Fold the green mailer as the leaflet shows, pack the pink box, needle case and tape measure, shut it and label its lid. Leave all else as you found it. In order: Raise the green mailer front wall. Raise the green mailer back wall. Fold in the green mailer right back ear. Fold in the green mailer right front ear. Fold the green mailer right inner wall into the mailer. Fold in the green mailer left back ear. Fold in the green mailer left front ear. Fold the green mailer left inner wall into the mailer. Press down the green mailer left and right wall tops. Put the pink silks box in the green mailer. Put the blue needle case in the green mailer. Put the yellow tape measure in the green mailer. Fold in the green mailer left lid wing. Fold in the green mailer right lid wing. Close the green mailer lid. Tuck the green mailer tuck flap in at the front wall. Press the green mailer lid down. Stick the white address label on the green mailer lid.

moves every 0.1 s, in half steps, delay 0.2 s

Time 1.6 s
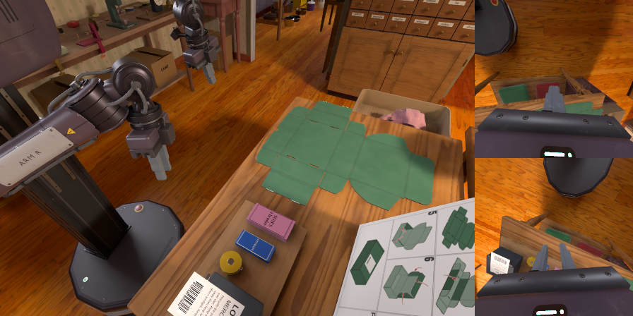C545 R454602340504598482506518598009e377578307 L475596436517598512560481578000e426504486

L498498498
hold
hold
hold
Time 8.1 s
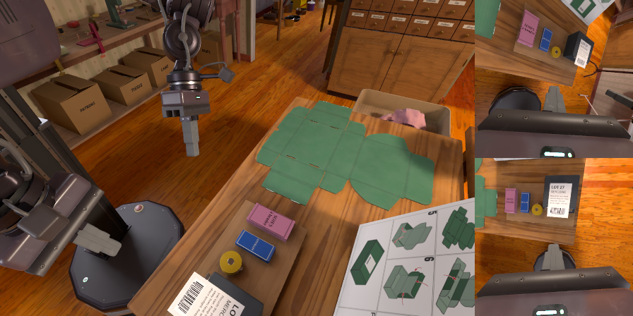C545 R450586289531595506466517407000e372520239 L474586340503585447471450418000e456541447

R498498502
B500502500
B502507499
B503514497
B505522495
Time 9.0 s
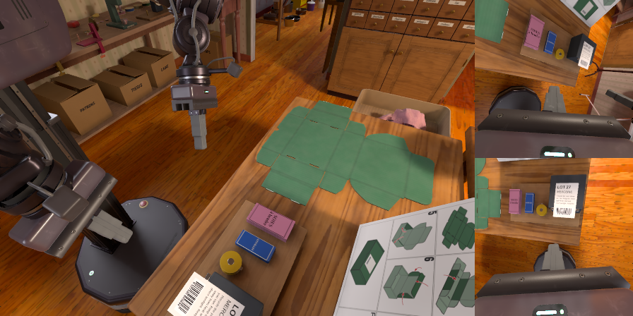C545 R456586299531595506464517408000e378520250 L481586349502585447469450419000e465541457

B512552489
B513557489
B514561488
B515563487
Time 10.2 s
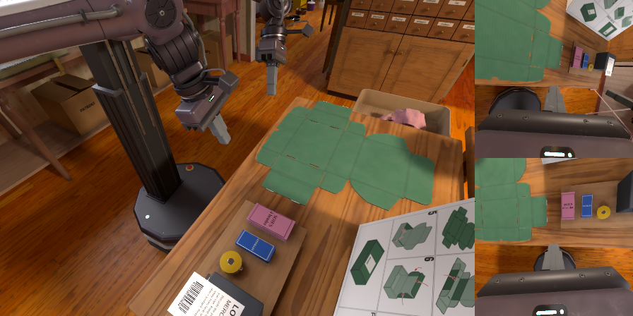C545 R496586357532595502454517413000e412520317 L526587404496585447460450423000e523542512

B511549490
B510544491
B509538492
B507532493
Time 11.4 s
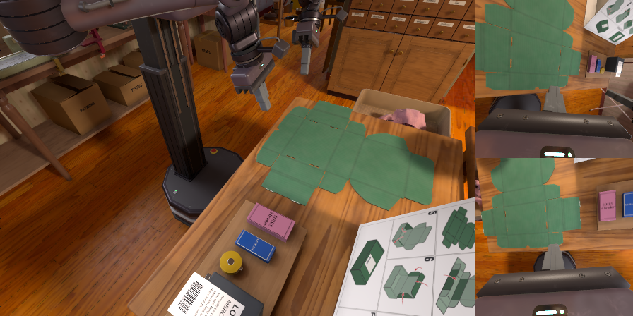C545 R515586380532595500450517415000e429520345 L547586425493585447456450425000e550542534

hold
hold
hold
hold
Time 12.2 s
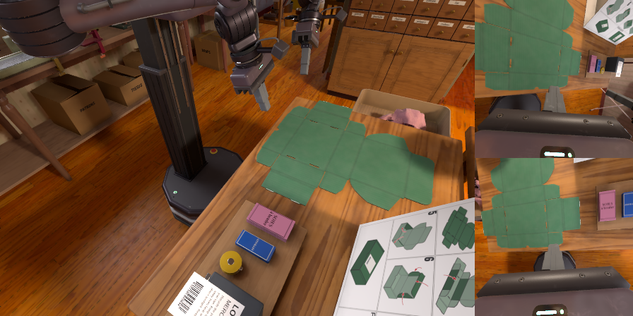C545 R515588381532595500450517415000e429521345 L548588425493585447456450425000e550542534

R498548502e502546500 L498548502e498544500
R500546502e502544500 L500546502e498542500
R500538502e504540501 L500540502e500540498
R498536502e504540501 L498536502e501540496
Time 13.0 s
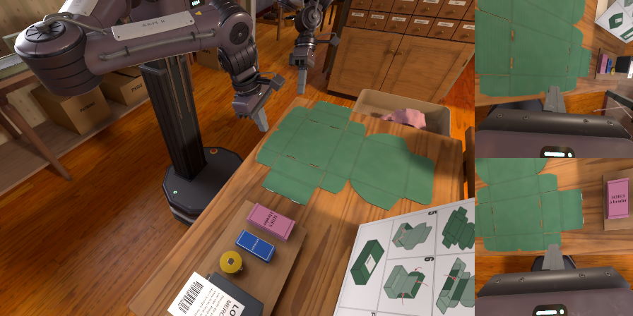C545 R515605381532595500450517415000e429538345 L548606425493585448456450425000e550560534

hold
hold
hold
R514510488498500500500 L525510507505500495500
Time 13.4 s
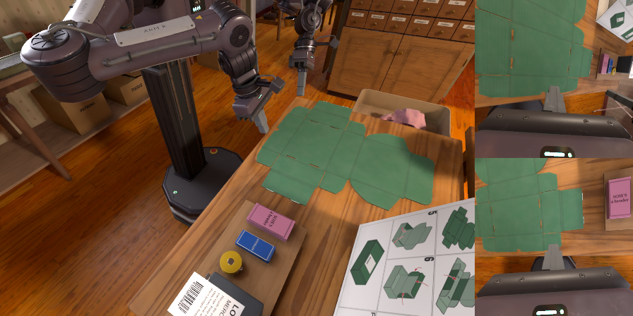C545 R515605381532595500450517415000e429538345 L548605425493585447456450425000e550560534

R533522474496500499500 L554520514508500491500
R552532461496500499500 L578530519510498488500
R564538451494502499500 L595538524515498483500
R569540446492502499500 L601540525518498481500
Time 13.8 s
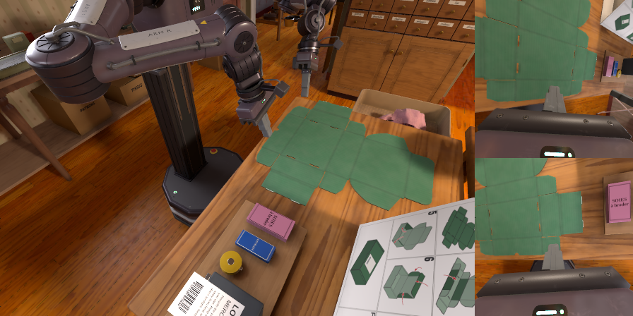C545 R520609376532595499450516415000e434541345 L556609427497587451454455423000e551559533

R569542446492500499500 L601540525515498483500
R569542446492502499500 L601540525515498483500
R571542446492502499500 L601538525516498481500
R571542446492500499500 L601538525516500481500
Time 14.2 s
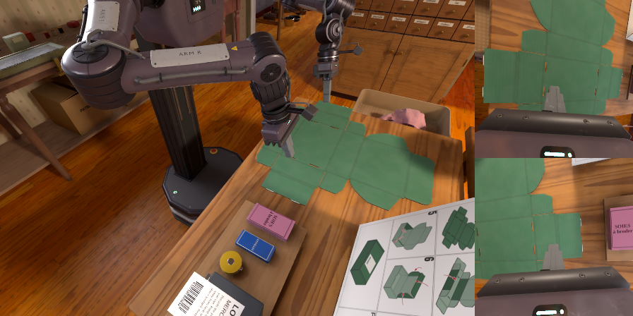C545 R536618364532595494449512415000e445545348 L579618432510592463450472418000e553557529

R564546449492500499500 L598540522516500481500
R547552464494502497500 L580552517513498484500
R528554481 L555560508508498491500
R512544490498500498500 L528550503503498494500
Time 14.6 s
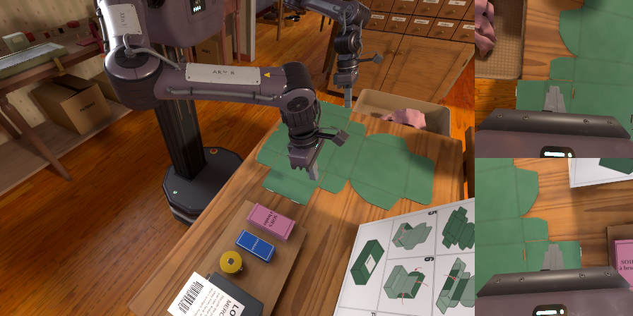C545 R551629352532594489448507415000e456549353 L601628437523594474448489415000e555556522

R502530498 L506534501
R498522502 L496526501
R500518502 L498522502
R500516502 L498516500
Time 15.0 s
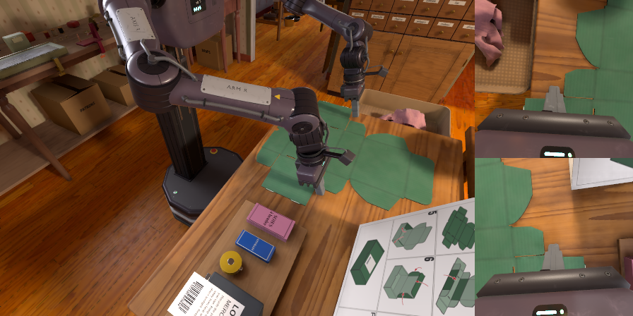C545 R554639350533594488448507415000e459552355 L607638438526594477448493415000e554558519

hold
hold
R491510506 L489508504
R479502514 L477502512
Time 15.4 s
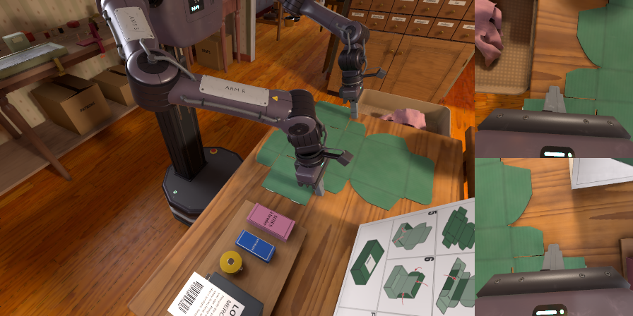C545 R554639350533593487448507415000e459552356 L607639438527593476448493415000e554558519

R456502528 L454500526
R433502541 L432500540
R425502545 L426500545
R431502542e460494486 L432502540
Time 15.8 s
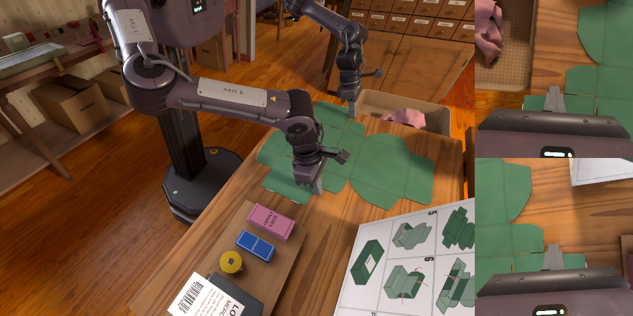C545 R549639354534593487448507415000e451552352 L602639441527593476448493415000e553559528

R438502537 L438502537
R440502536 L440500536
R445502534 L445500534
R450502529 L452500530
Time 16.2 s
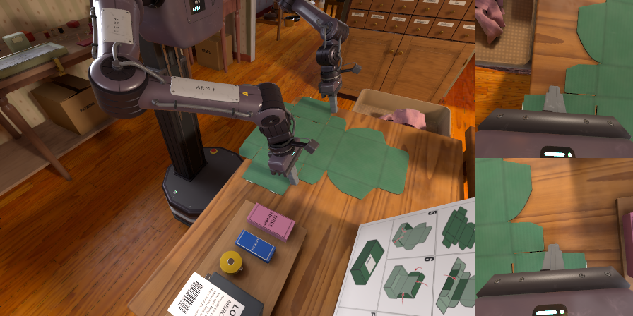C545 R533639363534593487448507415000e441551349 L586639451526594477449493415000e549559539

R463502522 L466500520
R479498514 L478496510
R492478509 L490478498499500504500
R498460512502500498500 L493460484499502508500
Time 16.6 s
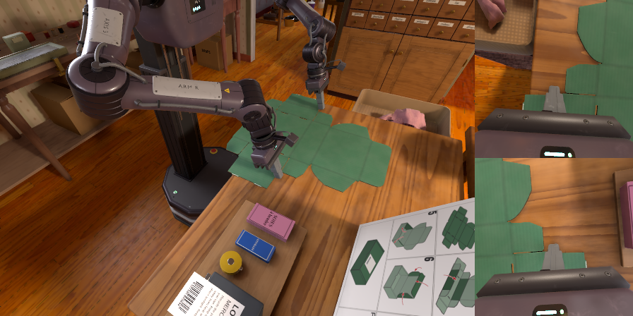C545 R525639368533593487448507415000e435550348 L578638455526594477448493415000e547558545

R486464544506500489500 L471466460495506517500
R467482579509502483500 L444484443491508529500
R456494596510504481500 L433494435489508535500
R455496597512504480500 L431496434489508535500
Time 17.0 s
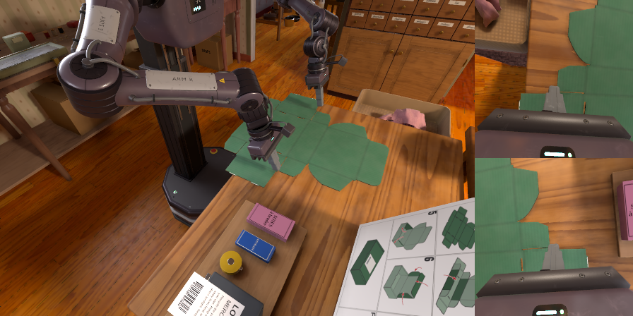C545 R522632378539592491448514416000e430549348 L571632447512595472447482417000e549559540

R458496596512502480500 L432496437489508535500
R458498596510502481500 L432496437491510535500
R458498594510502481500 L432496437490510533500
R458496592512502480500 L434496439490508533500
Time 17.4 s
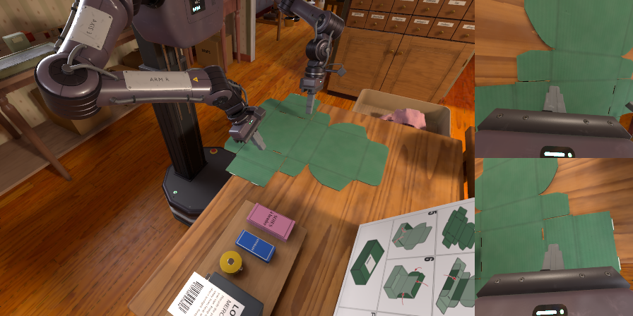C545 R513632397551586497449527418000e420551349 L558632434488593466449464422000e550563528

R459494590512504480500 L436496441490508533500
R462494586510504481500e474552532 L438496442490508531500
R468496571507502483500e479558537 L448510450494506521500
R476496554505502487500e490548531 L465528461496502511500
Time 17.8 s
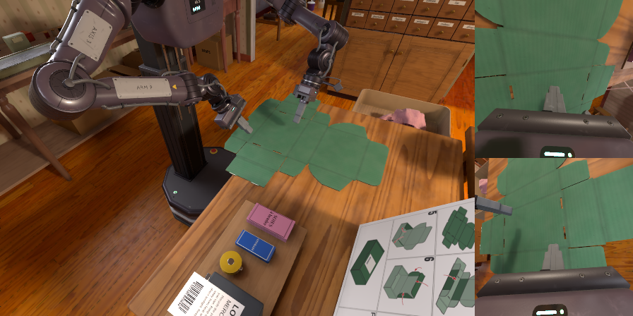C545 R504631417562579503452540422000e413558354 L544631420463584461455446428000e549567516

R486496532504502491500e499528518 L480536476
R496498511501502496500 L492532490
R500500502 L498520498
R500500502
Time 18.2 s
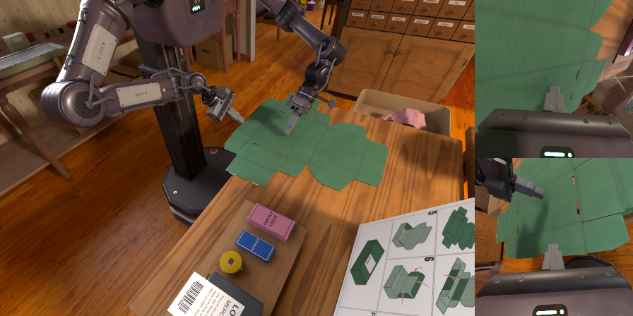C545 R499630427568573504454547424000e412565358 L537637412455579459458441431000e546570510

hold
hold
hold
R490504521499502496500
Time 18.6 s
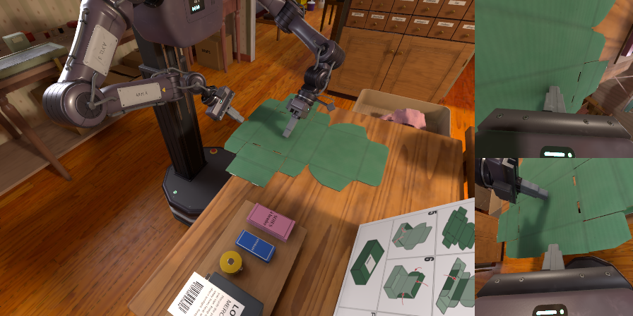C545 R499631427568573504454547424000e412565358 L537638412455579459458441431000e546570509

R478514541500506490500
R468530553498508487500
R468546551495508485500
R491564527494508489500
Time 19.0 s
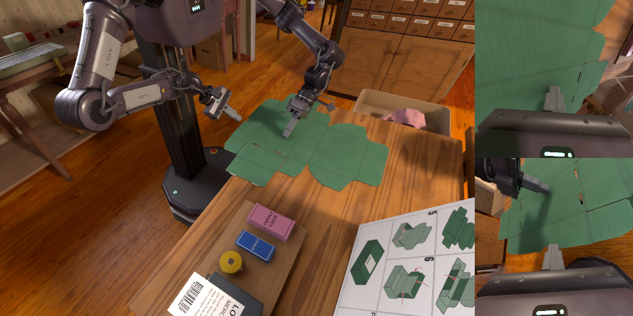C545 R495634435572569501454549426000e412575366 L537638412455579459458441431000e546570509

R519570497497506493500
R541536477
R546490470
R533458478
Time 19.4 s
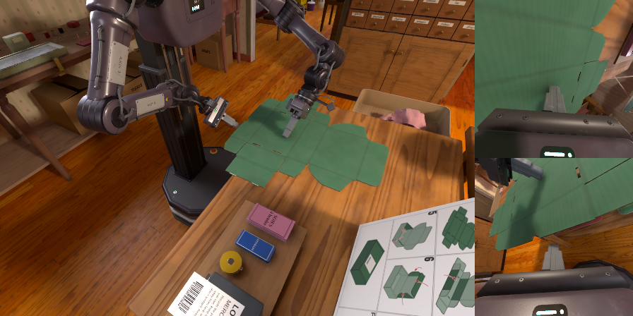C545 R498646436577564496455550426000e415582372 L537638412455579459458441431000e546570509

R514442490500498502500e506482477
R516436489502498502500
R523440488505496505500
R534448482508492510500
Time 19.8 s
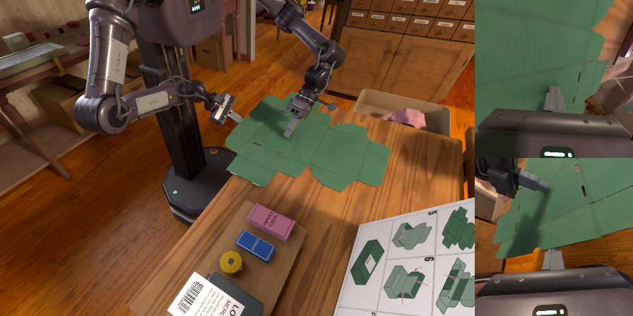C545 R503634432575567499455550426000e416577367 L538637412456579458458440431000e546570509

R539458479510490512500
R539468479508492512500 L495514507
R538478481508492512500
R539486477508492514500
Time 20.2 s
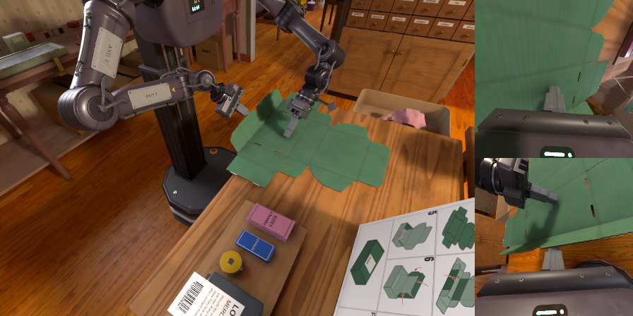C545 R510627428568573508455550426000e417567358 L538637412455579458458440431000e546570509

R540496473507490516500e538476481
R540506471509488516500e546482484
R538514472509490516500
R531516477508494514500
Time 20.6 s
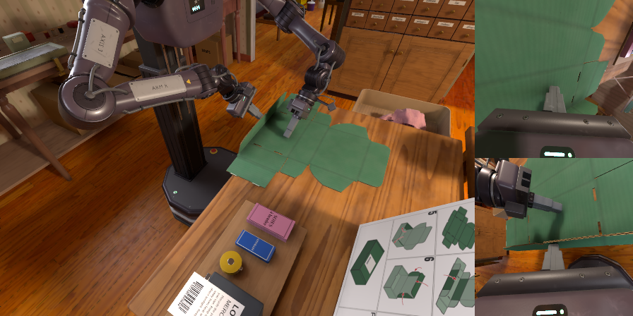C545 R518626424560578518456550426000e424561354 L538638412456579458458440431000e546570510

R517510485503496507500
R505500493
R494488501
R484478507498502500500
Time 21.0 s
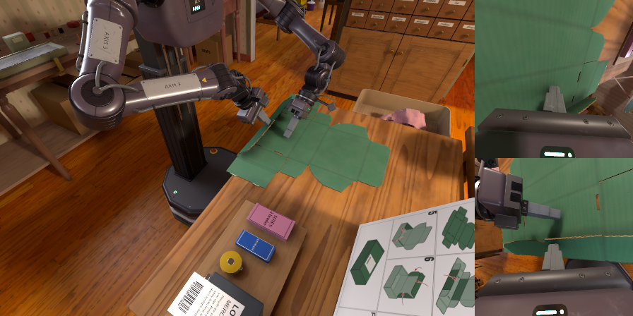C545 R522628421554581523455550426000e428561353 L538638412456579458458440431000e546570510

R477472512
R477466514496502497500
R484462511490504498500
R491462506486504499500 L495506507
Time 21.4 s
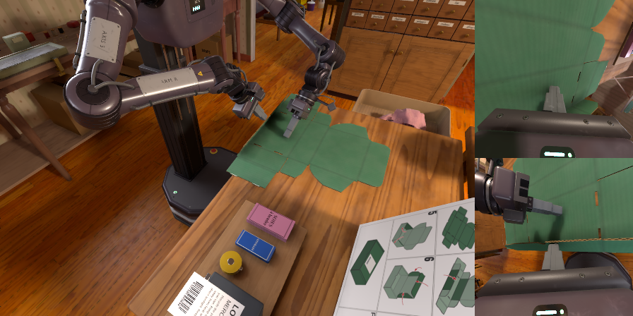C545 R517622424554582520454549426000e426560353 L538638412456579458458440431000e546570510

R500468502486502501500 L497484507
R504478499487502502500 L502460513498502502540
R502490498489502502500 L522446524484502501540
R500502502 L539448540471502501540
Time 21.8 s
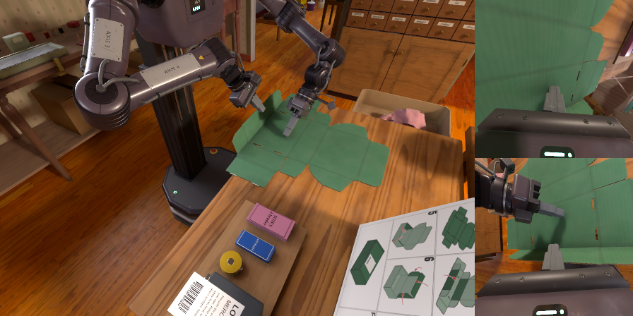C545 R517616423554583511452541422000e433561353 L538632413455578457458439433000e547569511

R501508504494500501500 L550458548465504502540
R501512504492500501500 L552466548463504503540
R504518501489502502500 L552470548463504503538
R504520499487502502500 L552472548463504503500
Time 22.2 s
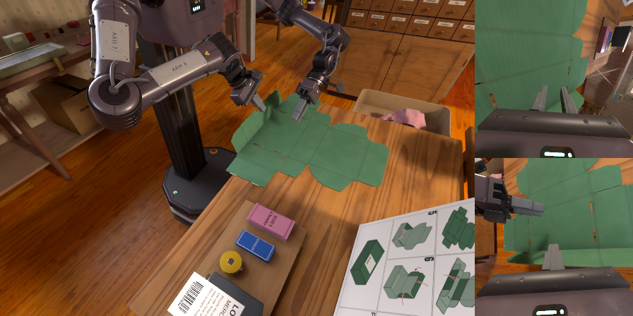C545 R518617424554584507452537421000e437563355 L548624422453566441458425450040e547567528

R504522499487502502500 L550472548463504503500
R502524500487502504500 L550470548463502503500
R500524502487502504500 L550476548463502503500
R499524504487500504500 L550482546465504504500
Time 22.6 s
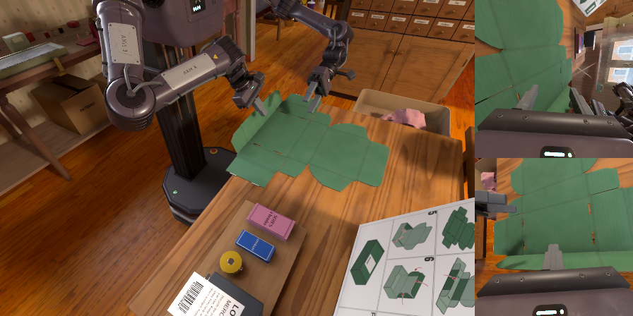C545 R519623424552586497450527418000e443567358 L561617434450542425459412478064e546565538

R497526504487500504500 L549492542465504502500
R495524503489502504500 L548500537465504502500e534470449
R495520503491502502500 L544506535469504502500e539462430
R495516503494500501500 L545504531473500501500e532468427
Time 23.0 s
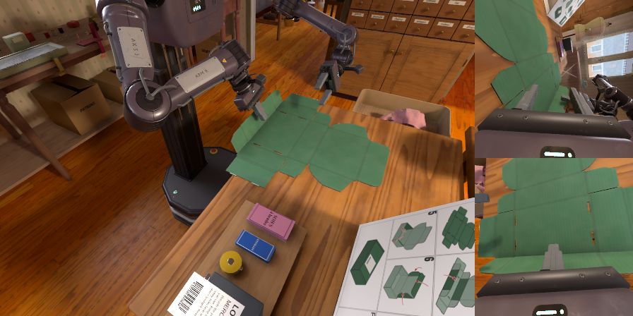C545 R519629425549586489448518416000e448572363 L573617444447520418460408503064e550561533

R495512503496500501500 L542504528475500502500e516484436
R496508501496500501500 L533502529477502502500
R495508503496500501500 L524502527480502500500
L512502514488502500500
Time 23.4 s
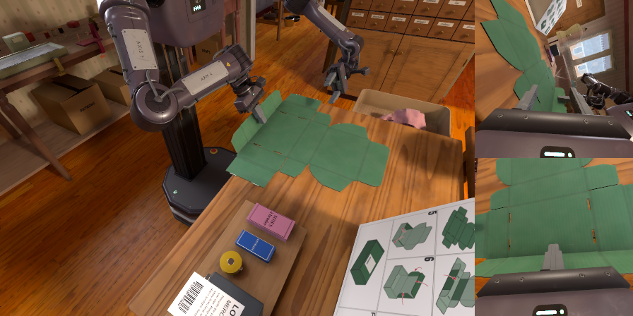C545 R519632425548587485448514416000e449573365 L583618450446504416461410521064e554557520

L499500504
hold
hold
hold
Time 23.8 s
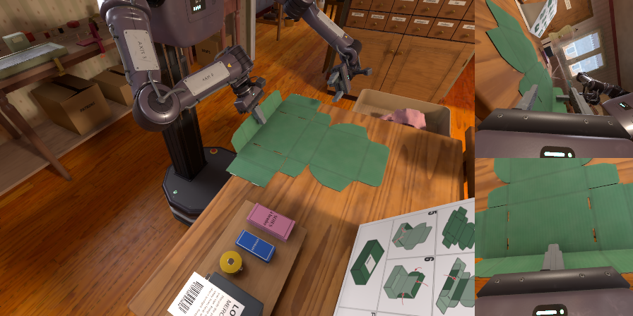C545 R518632425548586485448514416000e449574366 L584618451445501416461411524064e553559517

hold
L494498499
R496498497 L492496499
L494496499
hold
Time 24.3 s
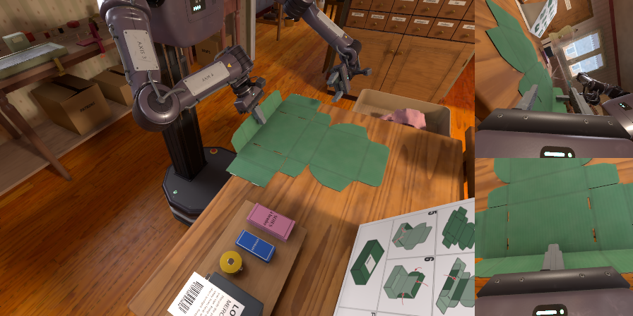C545 R518632425548586485448514416000e449574366 L583618451445501416461411524064e553558518

hold
R498510500
R498522498
R498526498
R496522497
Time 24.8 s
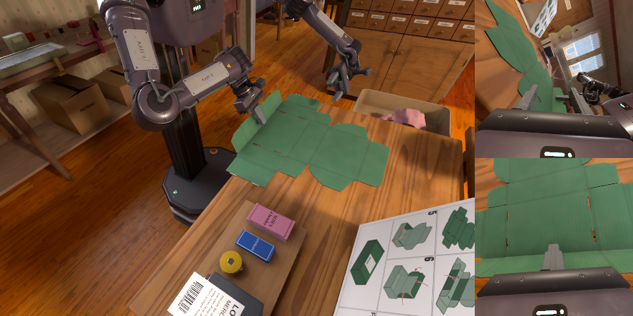C545 R518634425548587485448514416000e450571364 L583618451445501416461411524064e554558518

R496516497
R498510498
R498510498 L496498499
R498510498 L495498495
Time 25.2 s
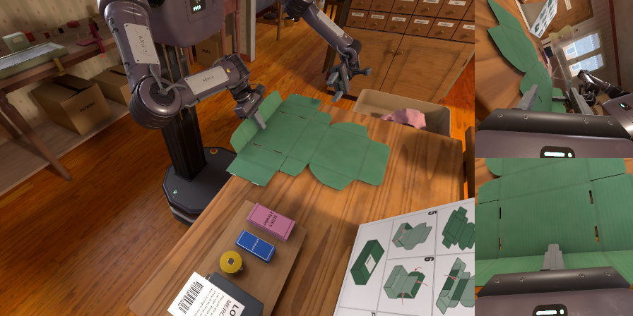C545 R518639425548586485448514416000e452567362 L583618451445501416461411524064e553558518

R500512498 L485500481502506498500
R501510496 L474500463507512497500
R498506498 L464502442507516495500
L457504435507518495466e498498445
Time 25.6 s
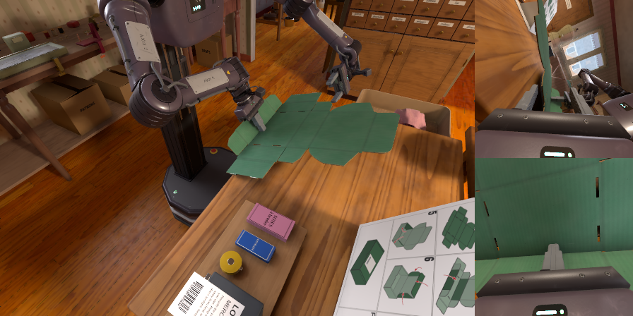C545 R519641424548586485448514416000e453566361 L582619448443503418461411524064e554558516

L464502444507514495500e497498449
L473500458505510497500
L476500465502506498500
L476502467502504498500
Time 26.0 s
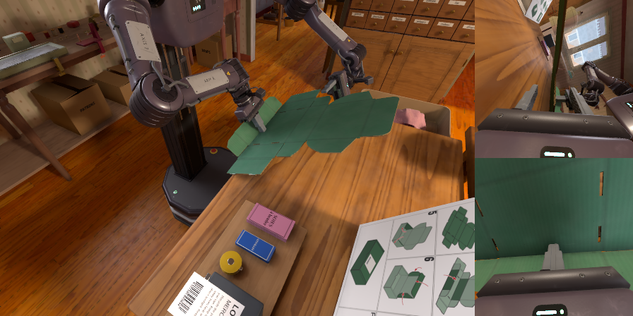C545 R519641424548586485448514415000e453566361 L574620436434509426461411524064e554557506

L477502469502504498500
L480500474
L488498486
hold
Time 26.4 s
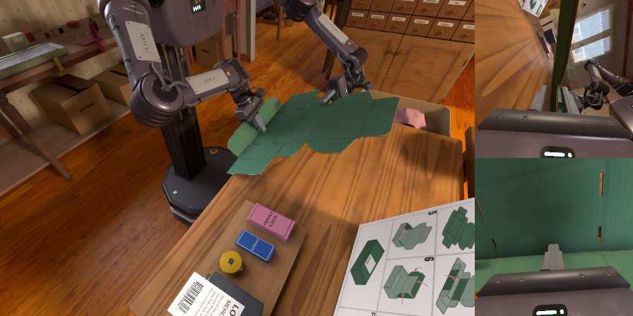C545 R519641424548586485448514415000e453566361 L570620428431511428461411524030e553557503

hold
L496498499500500500470
hold
hold
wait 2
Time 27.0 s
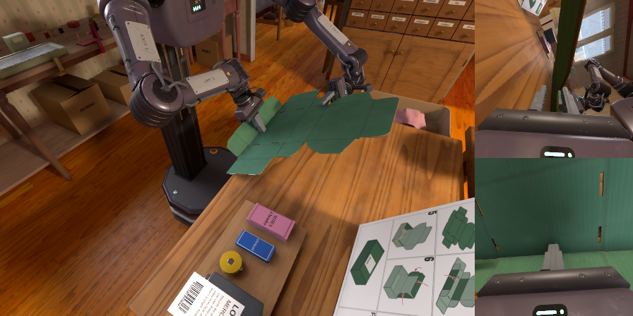C545 R519641424548586485448514416000e453566361 L569620427431511428462411524029e553558503

hold
hold
hold
hold
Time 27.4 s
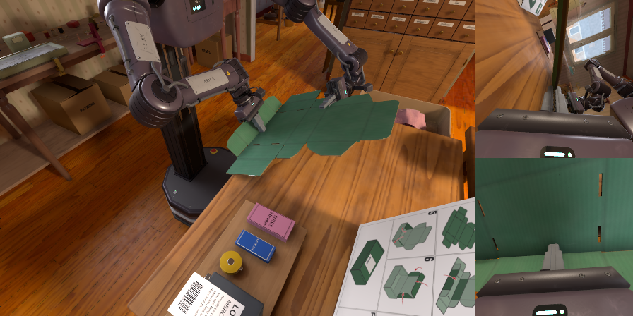C545 R518641424548586485448514416000e453566361 L569620427431511428462411524003e553557503

hold
R494480501
R486456499502500500500 L496500499498500498500
R481438484508502501500 L496498501496500491500
R477432461516502503500 L495498503491500484500
R477446437524504504500 L495500503484500475500
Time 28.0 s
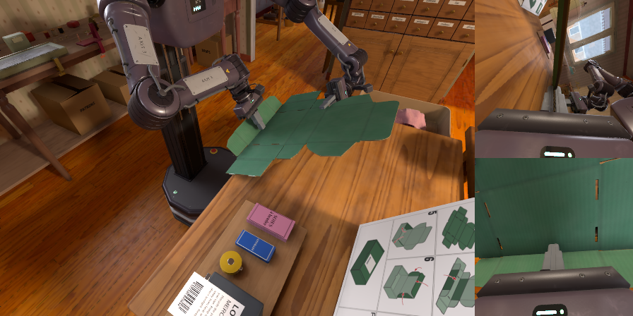C545 R516632423547587487448516416000e447570362 L569621427431511428460412525003e553557503

R482464419530504504500 L496504501481500470500
R488470412532502504500 L496508501482500468500
R490472411532502504500 L493510503480500466500
R496480414534504504500 L493512505478498465500
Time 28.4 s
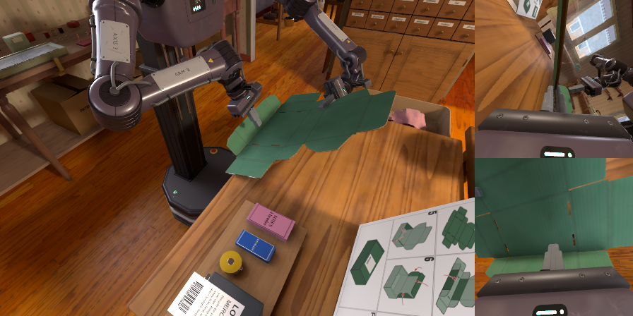C545 R512623406544590505445531422000e427556351 L569622428434516427444425535003e554557510

R502488413534504504500 L493514507478498465500
R512500413534504504500 L490516508480498466500
R520512414534504504500 L490514508480498466500
R526518417534502504500 L488512510480500466500
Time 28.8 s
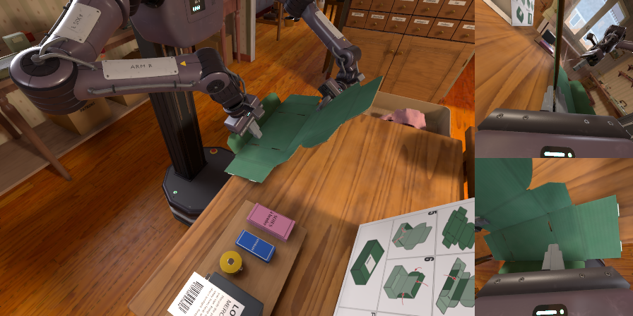C545 R513620386542587526441548434000e414544348 L567625429439520423427448544003e554558520

R531520422534502504500 L486506510482500468500
R546524437534504504500 L488504508485500473500
R559528456532504504500 L491500506490500480500e495508515
R557526476526502505500 L495500505494500489500e495506505
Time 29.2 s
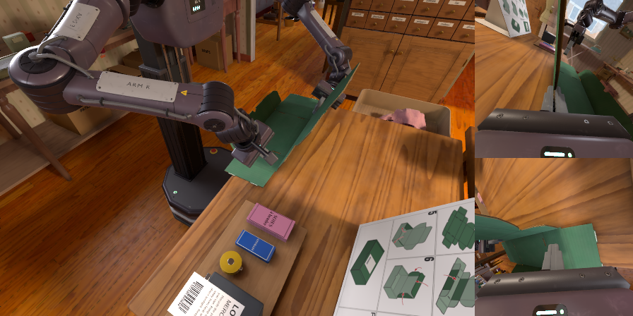C545 R521625369540579547438561450000e423549348 L565626430444523420418472550003e552558529

R545520488516502503500 L497500504
R523510496508502501500
hold
hold
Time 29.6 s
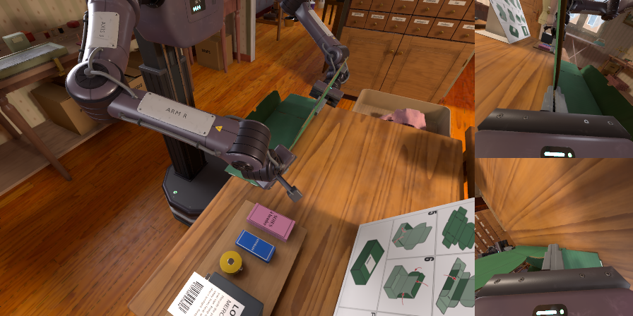C545 R531630365539572558436566460000e438554350 L564626430445523420417477550003e552559530

hold
hold
hold
hold
